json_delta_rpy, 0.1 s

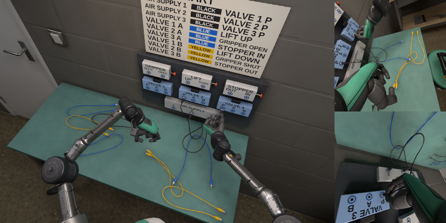R 763 -64 232, 99 -7 14, 15 58 -80, 0, tips 16 41 124, 24 57 125, 7 49 125, -10 42 58, -22 41 53. L 532 210 221, -24 21 -95, -47 83 30, 12, tips 17 -28 106, 18 -67 108, 6 -44 74, -10 -40 66, -21 -39 59. Base. Camera 102 -47 1104, 56 20 -80, 33 -94 -1

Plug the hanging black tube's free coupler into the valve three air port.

{"right": {"position": {"x": 3.2, "y": -0.4, "z": -1.0}}}
